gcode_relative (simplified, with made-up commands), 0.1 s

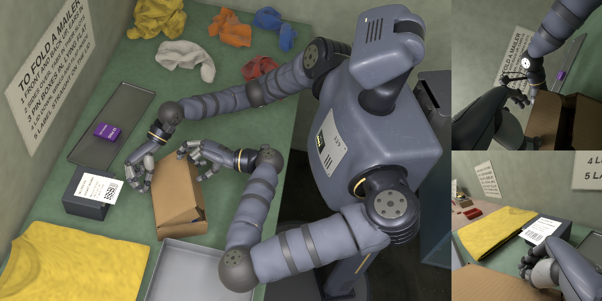R 563 -108 59, -5 71 -70, 100 7 0, 0, tips 15 43 124, 24 51 125, 6 50 125, -10 42 60, -22 40 55. L 431 -107 146, 72 4 -70, -54 67 -51, 62, tips 15 -7 124, 23 -84 125, 6 -85 125, -9 -40 66, -21 -39 60. Base. Camera 547 645 1246, -16 -58 -80, -98 17 7

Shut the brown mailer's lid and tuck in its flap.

T1 M100 (middle) 0.2 1.0 0.0
T2 G91 G1 X-1.6 Y-0.3 Z-7.4 A-0.1 B-1.6 C0.0 S59.3
